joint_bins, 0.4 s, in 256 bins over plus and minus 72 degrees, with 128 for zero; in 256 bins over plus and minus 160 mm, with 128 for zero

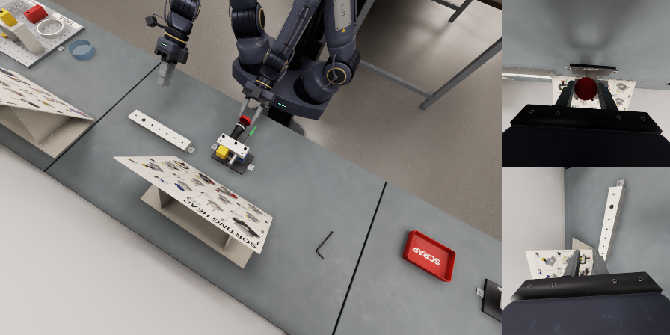R joints -18 0 -17 119 -48 19 -68, 494 -260 1063, 71 0 -70, -69 -18 -70, 24. L joints -87 49 -36 135 71 -31 162, 383 -7 933, 81 0 -58, 0 100 1, 44. Torso joints 495. Base. Camera 838 204 1648, -37 -13 -92, -50 86 9

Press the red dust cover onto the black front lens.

128 128 128 128 128 128 128 55 132 129 128 126 123 128 131 80 128 128 128 128
